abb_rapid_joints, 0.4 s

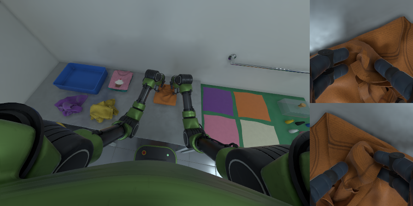R joints -10 16 94 13 -68 163, 622 -102 45, 5 3 -100, -89 -45 -5, 33, tips 0 -26 146, 12 24 147, -12 24 147. L joints -18 21 86 14 -66 160, 632 13 45, 4 -3 -100, 80 -60 6, 33, tips 0 26 145, 12 -24 147, -12 -24 147. Torso joints 598. Base. Head 5 62. Camera 98 5 784, 46 4 -88, 9 -100 0
T_ROB_R: MoveAbsJ [-9.9,15.6,93.6,12.6,-67.7,162.7], vmax, fine, tool0;
T_ROB_R: g_MoveTo 33.4;
T_ROB_R: Set_thumb [0.0,-26.2,145.6];
T_ROB_R: Set_index [11.5,24.2,146.8];
T_ROB_R: Set_middle [-11.5,24.5,146.5];
T_ROB_L: MoveAbsJ [-18.0,21.0,85.8,14.2,-65.7,159.8], vmax, fine, tool0;
T_ROB_L: g_MoveTo 32.9;
T_ROB_L: Set_thumb [0.0,25.8,145.4];
T_ROB_L: Set_index [11.5,-24.1,146.6];
T_ROB_L: Set_middle [-11.5,-24.2,146.6];
Set_torso [597.6];
Set_base [0.0,0.0,0.0];
Set_head [5.1,62.0];

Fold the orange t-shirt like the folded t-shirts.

T_ROB_R: MoveAbsJ [-9.6,15.8,93.1,12.8,-67.5,162.3], vmax, fine, tool0;
T_ROB_R: g_MoveTo 34.5;
T_ROB_R: Set_thumb [0.0,-26.2,145.1];
T_ROB_R: Set_index [11.5,25.6,147.0];
T_ROB_R: Set_middle [-11.5,26.3,146.9];
T_ROB_L: MoveAbsJ [-17.8,21.3,85.1,14.4,-65.4,159.5], vmax, fine, tool0;
T_ROB_L: g_MoveTo 34.7;
T_ROB_L: Set_thumb [0.0,26.8,145.4];
T_ROB_L: Set_index [11.5,-25.6,146.9];
T_ROB_L: Set_middle [-11.5,-25.6,147.0];
Set_base [0.1,0.0,0.0];
